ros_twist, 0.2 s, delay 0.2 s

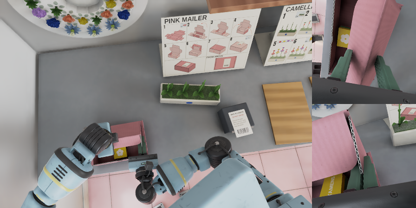R 483 7 126, 92 -31 -26, -33 -94 -5, 2. L 525 116 181, 8 -3 -100, 96 -26 9, 42. Base. Camera 369 -1 1015, 24 -12 -96, -43 -90 0

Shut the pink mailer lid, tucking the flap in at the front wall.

right_twist: {linear: {x: 0.005, y: 0.001, z: -0.002}, angular: {x: 0.00, y: 0.00, z: 0.00}}
right_gripper: {position: 0.020}
left_twist: {linear: {x: 0.003, y: 0.000, z: 0.000}, angular: {x: -0.01, y: 0.04, z: 0.00}}
left_gripper: {position: 0.031}
cmd_vel: {linear: {x: 0.000, y: 0.000}, angular: {z: 0.00}}
